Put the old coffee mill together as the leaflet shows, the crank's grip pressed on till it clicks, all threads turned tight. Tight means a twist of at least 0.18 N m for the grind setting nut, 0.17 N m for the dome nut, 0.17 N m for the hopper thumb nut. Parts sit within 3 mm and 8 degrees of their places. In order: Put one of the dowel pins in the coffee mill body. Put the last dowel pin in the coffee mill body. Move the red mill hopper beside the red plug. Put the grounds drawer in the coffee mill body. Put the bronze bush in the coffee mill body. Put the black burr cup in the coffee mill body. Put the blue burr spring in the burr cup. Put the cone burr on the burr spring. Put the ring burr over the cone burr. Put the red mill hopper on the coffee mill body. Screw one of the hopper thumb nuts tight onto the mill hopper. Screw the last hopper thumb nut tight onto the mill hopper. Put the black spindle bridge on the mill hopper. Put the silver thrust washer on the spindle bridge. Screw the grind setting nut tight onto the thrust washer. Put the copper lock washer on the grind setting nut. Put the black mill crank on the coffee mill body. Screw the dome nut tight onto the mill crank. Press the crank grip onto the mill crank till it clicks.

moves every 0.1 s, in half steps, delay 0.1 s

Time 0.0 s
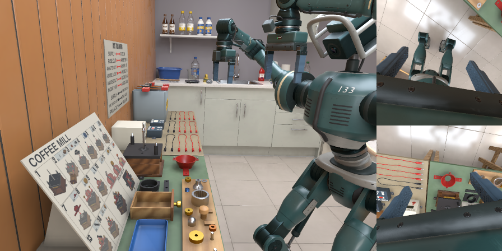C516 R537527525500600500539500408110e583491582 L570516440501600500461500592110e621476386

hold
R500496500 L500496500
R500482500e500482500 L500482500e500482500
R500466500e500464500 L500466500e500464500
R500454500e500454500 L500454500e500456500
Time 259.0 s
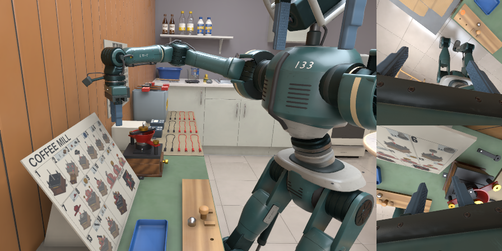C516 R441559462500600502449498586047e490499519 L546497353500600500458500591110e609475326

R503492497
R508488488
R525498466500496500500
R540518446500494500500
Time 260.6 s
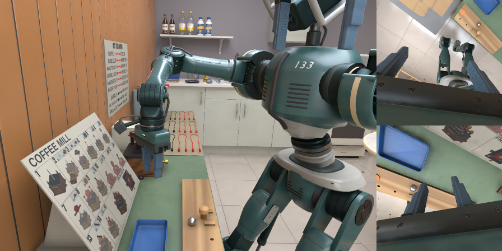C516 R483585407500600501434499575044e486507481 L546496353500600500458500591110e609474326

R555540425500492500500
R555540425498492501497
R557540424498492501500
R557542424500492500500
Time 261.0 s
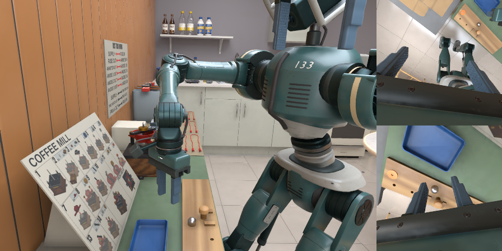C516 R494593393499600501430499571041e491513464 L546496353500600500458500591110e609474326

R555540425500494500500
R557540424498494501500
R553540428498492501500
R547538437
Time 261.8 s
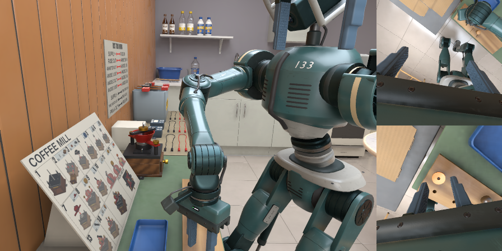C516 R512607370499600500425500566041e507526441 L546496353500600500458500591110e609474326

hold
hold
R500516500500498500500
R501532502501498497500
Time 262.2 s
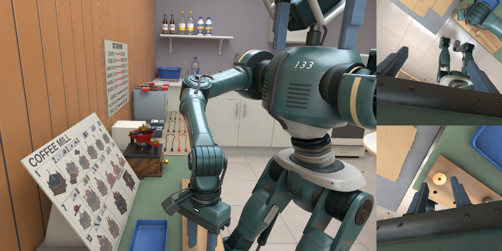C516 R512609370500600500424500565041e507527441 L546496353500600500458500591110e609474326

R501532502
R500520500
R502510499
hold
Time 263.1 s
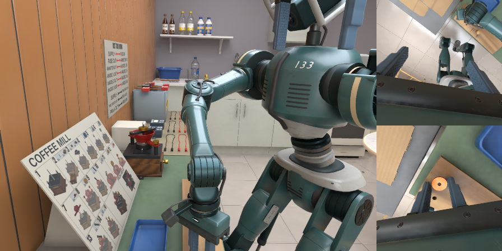C516 R512613370500600500424500565025e508530440 L546496353500600500458500591110e609474326

hold
hold
R498500501
R498482505
R495460513
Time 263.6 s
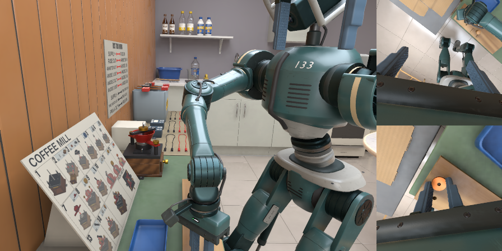C516 R512610371500600500424500565025e508529441 L546497353500600500458500591110e609475326

R486446534
R477444559e447442559
R471450575
R466456586
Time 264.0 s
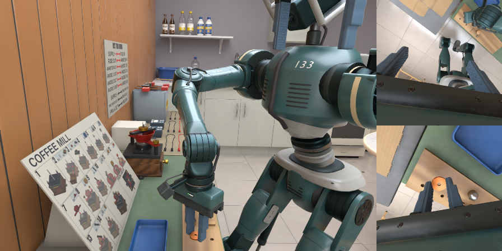C516 R507600382500600500424500565025e497518452 L546496353500600500458500591110e609474326

R464464591
R465468593
R465470593
R465470593
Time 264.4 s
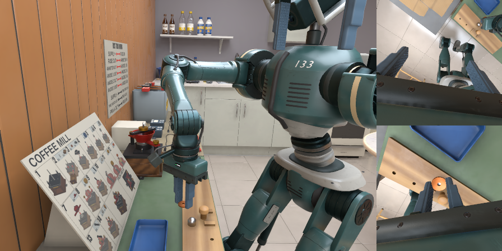C516 R499593401500600500424500565025e488511472 L546497353500600500458500591110e609474326

R463472593
R463472593
R463472593
R465470593e503474596
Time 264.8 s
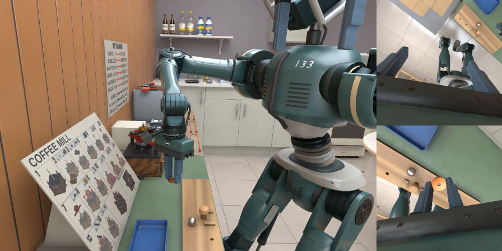C516 R491586422500600500424500565025e485506493 L546497353500600500458500591110e609474326

R464470591
R464470591
R465472593
R465472593
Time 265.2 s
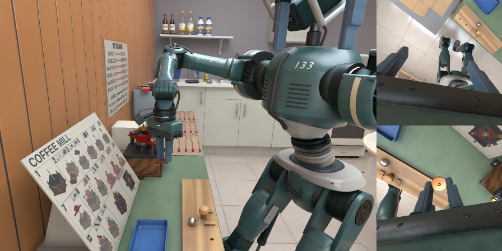C516 R483580442500600500424500565025e488502514 L546496353500600500458500591110e609475326

R464470591
R464470591e536496580
R464472591e539500579
R464472591e541504572
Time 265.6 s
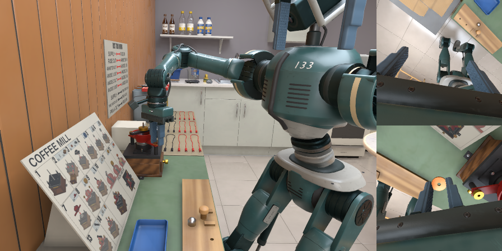C516 R474573462500600501424500565025e496502533 L546496353500600500458500591110e609475326

R464472591e542506565
R466472590
R464470591
R465470588
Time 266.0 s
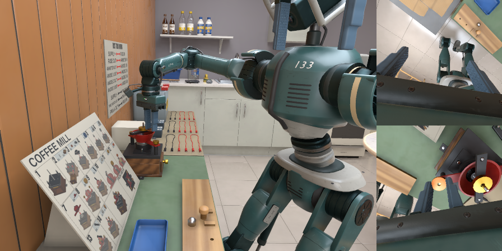C516 R466567482500600501424499566025e505505547 L546497353500600500458500591110e609475326

R467476583
R472482572
R481494549
R490506528
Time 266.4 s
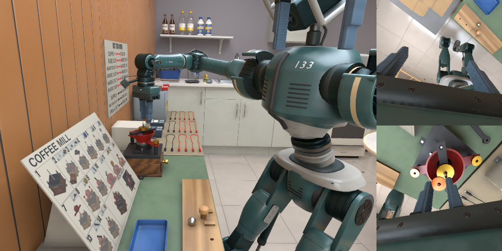C516 R460563497500600501425499566025e511508553 L546496353500600500458500591110e609474326

R495508513
hold
hold
hold
R498500496
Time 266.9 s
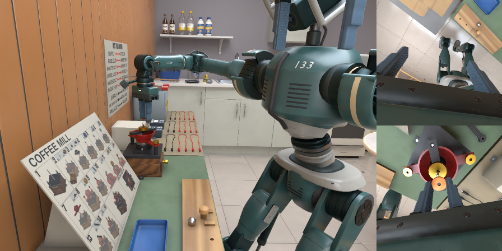C516 R460564499500600502425499566025e512508554 L546497353500600500458500591110e609474326

R496504495
R495506493
R495506493
R495506493
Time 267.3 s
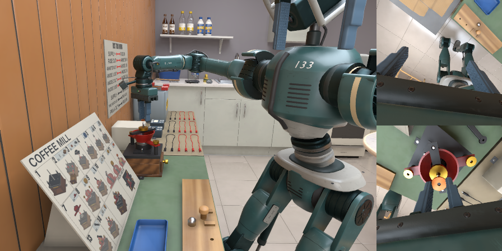C516 R459565498500600502425499566025e510508552 L546497353500600500458500591110e609474326

R496506495
R496508495501500497500
R497510499
R498510501500500500500
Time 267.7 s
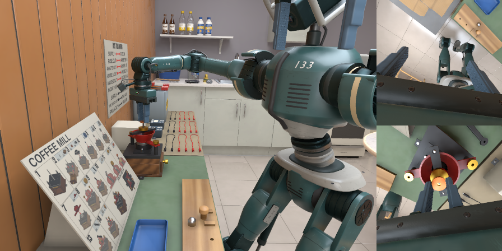C516 R458566497501600502425500566025e509508551 L546497353500600500458500591110e609474326

R500510500
R500510500
R500510500
R500510500
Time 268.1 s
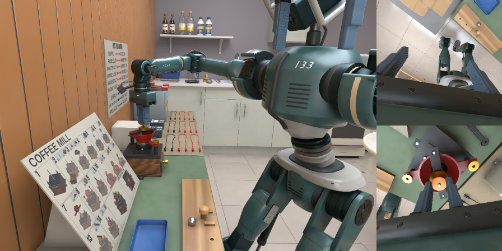C516 R458569497501600502425499566025e509508551 L546497353500600500458500591110e609474326

R500510500
R500510500
R500510500
R500508500
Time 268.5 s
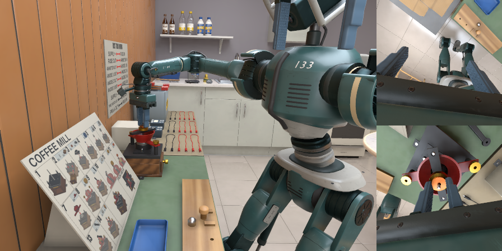C516 R458571497501600502425500566025e509509551 L546497353500600500458500591110e609474326

hold
hold
R500500500500500500512
hold
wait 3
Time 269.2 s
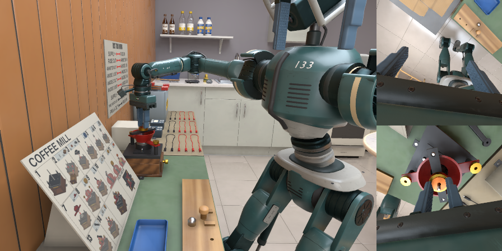C516 R458571497501600502425499566030e509509551 L546497353500600500458500591110e609474326

hold
R500496500
R500474500500502500500e502486499
R497452499500504500500
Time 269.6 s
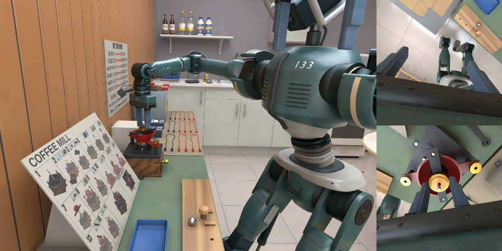C516 R458570497501600502425500566037e509508551 L546497353500600500458500591110e609475326

R492444497500510500500
R488450496500516500500
R481464495500524500500
R478480494500532500497
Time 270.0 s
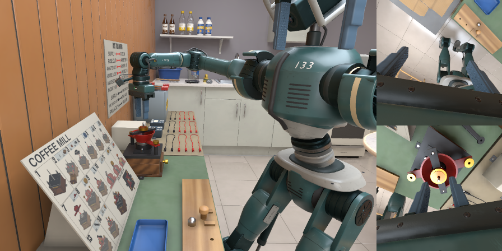C516 R455559496501600502433499575037e508504550 L546496353500600500458500591110e609475326

R475496493500536500500
R474510494500538500500
R474520494500536500500
R474524494500536500500
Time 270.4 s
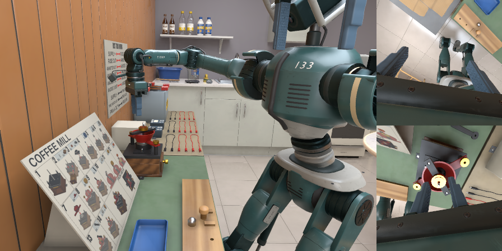C516 R450559495501600501454499589034e505504546 L546496353500600500458500591110e609475326

R474526494501536502500
R473528492501536502500
R473530492500538500500
R474530494500536500497
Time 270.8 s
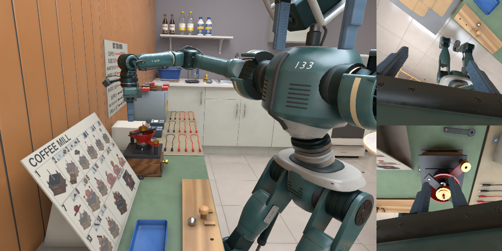C516 R444566493501600501484499599034e501504541 L546497353500600500458500591110e609475326

R474530494501536502500e484498478
R474530496501536502500
R474528494498536501500
R476530495500536500500
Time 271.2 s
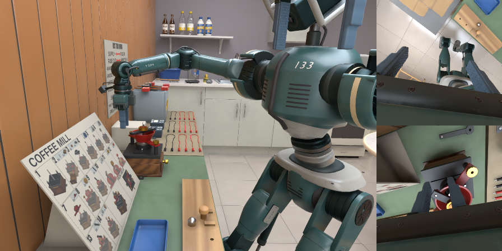C516 R439572492501600501508499600031e497505536 L546496353500600500458500591110e609475326

R478530498500536500500
R479530502500536500500
R480530508501536502500
R483530511501536502497
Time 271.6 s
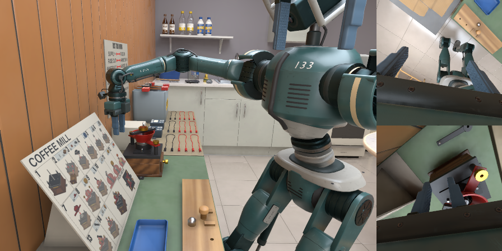C516 R434579492501600501535499594031e495507532 L546497353500600500458500591110e609475326

R485530515500536500500
R486528519500538500500
R490530522501536502500
R490530524501536502500
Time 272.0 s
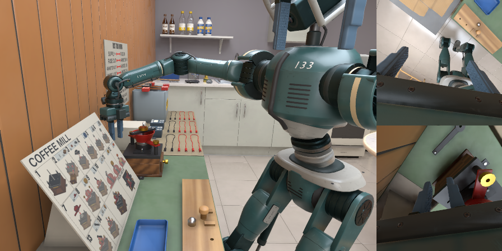C516 R431585495501600501560499580028e494510531 L546497353500600500458500591110e609475326

R489530526500536500500
R488530524500536500500
R491530525500536500500
R491530525500538500497
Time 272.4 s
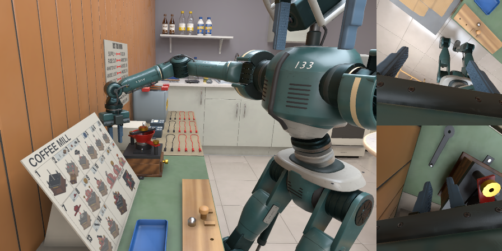C516 R428592501500600501579499561028e493513531 L546497353500600500458500591110e609475326

R491530525501538502500
R490528524501536502500
R489530526500536500500e497512493
R489530526500536500500e493514488
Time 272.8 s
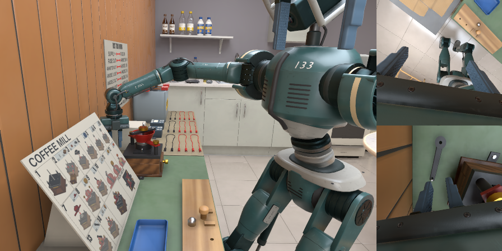C516 R426598506500600501593500536025e492516530 L546496353500600500458500591110e609475326

R491530525500536500500e496514491
R491530525500536500500
R490528524500532500500
R492526518501528502500
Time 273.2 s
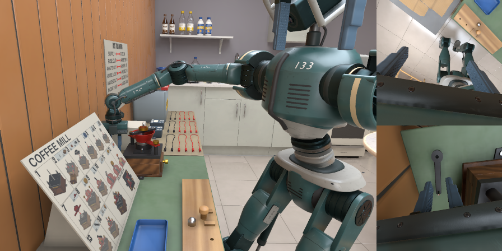C516 R424605512500600501600500510025e491520527 L546497353500600500458500591110e608475326

R495526513501520502500
R498526510500512500500
hold
R500504500
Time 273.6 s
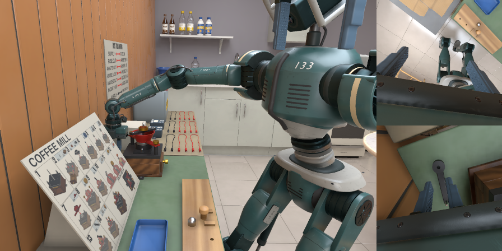C516 R423611514500600501600500496025e491524525 L546496353500600500458500591110e608475326

R500500500
hold
hold
R500504500
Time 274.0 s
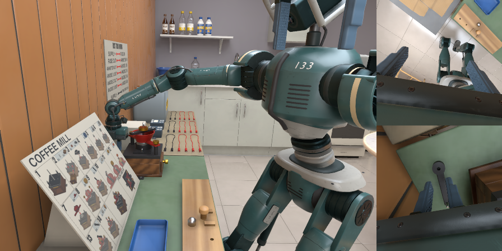C516 R423611514500600501600500496025e491524525 L546497353500600500458500591110e608475326

R500508500
R502512499
R502510499501502497500
R500510500
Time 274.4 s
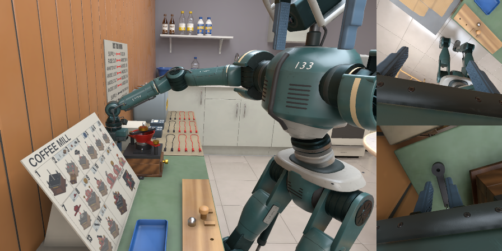C516 R424613514501600501600499495025e491525524 L546496353500600500458500591110e608475326

R500510500500500500500
R500512500
R500510500
R499510498
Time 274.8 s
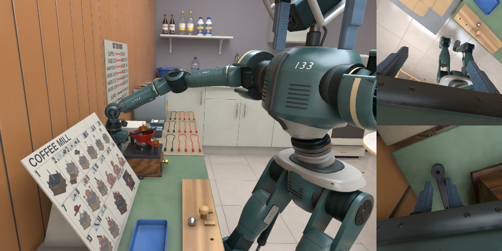C516 R424615514501600501600499496025e490527523 L546496353500600500458500591110e608475326

R500510500
hold
hold
hold
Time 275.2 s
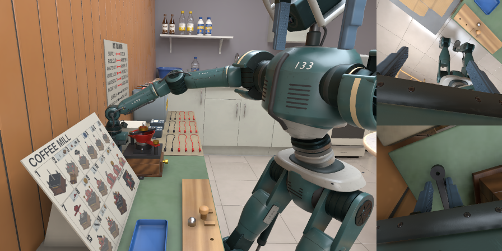C516 R424617514501600501600499496025e490528523 L546497353500600500458500591110e608475326

R500500500500500500475
hold
hold
hold
R498486501
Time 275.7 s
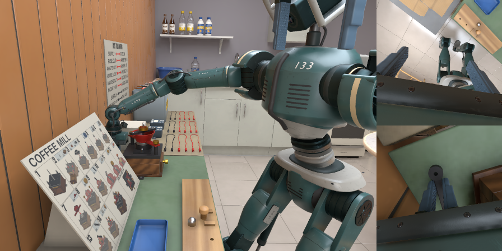C516 R424617514501600501600499496013e490528523 L546497353500600500458500591110e608475326

R498462501
R500434500
R503408501
R504398500500496500500
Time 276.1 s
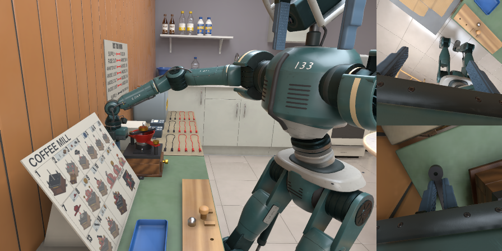C516 R423606514501600501600500496013e492519528 L546497353500600500458500591110e608475326

R507400501500488500500
R510414502499480498500
R514430503499474498500
R516446502500468500500
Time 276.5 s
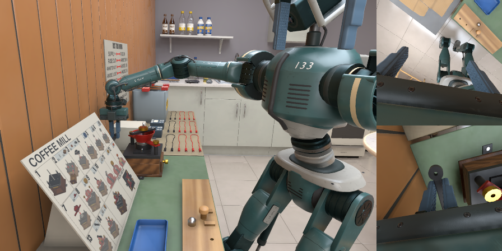C516 R425586515500600501600500507013e496510535 L546497353500600500458500591110e608475326

R518458501500464500500e515474520
R519470503500464500500e515482520
R519478503500464500500
R519484503500464500500
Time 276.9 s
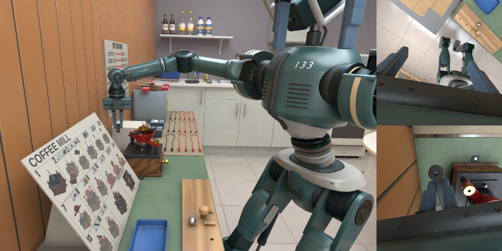C516 R429577516500600502594500533013e499507540 L546497353500600500458500591110e609475326

R519486503500464500500
R519490503500464500500
R519492503499464498500
R520492502499466498500
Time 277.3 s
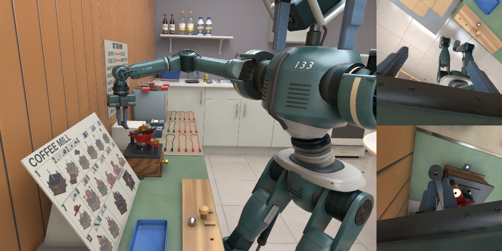C516 R433575516500600502582499558013e503507544 L546497353500600500458500591110e609475326

R519492503500466500500
R519490503500464500500
R519490503500464500500
R519492503500464500500
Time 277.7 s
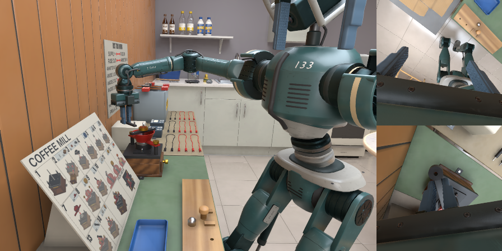C516 R437573517500600502563499577013e506507548 L546497353500600500458500591110e609475326

R519492503500464500500
R520492500500464500500
R520492500500464500500
R517492499499464498500
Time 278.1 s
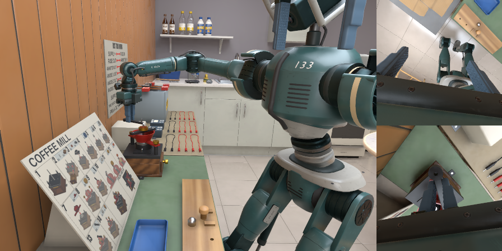C516 R442571518499600502536499593013e509508551 L546497353500600500458500591110e609475326

R516490498499466498500
R517490495500466500500
R517492495500464500500e513496510
R517492493500464500500
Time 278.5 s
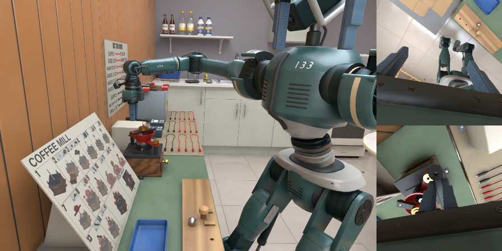C516 R445569517500600502510499599013e511509553 L546496353500600500458500591110e609474326

R515492489500464500500
R515492489500464500500
R515490489500464500500
R514490488500466500500
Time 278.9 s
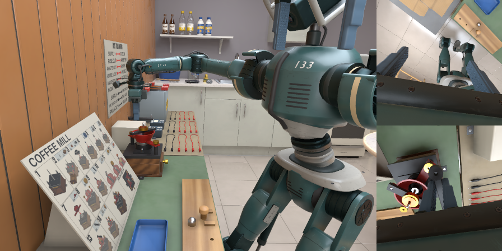C516 R449567515499600502482498598013e513509555 L546497353500600500458500591110e609474326

R514492488500466500500
R514492488499464498500
R514490488499464498500
R514490488500464500500
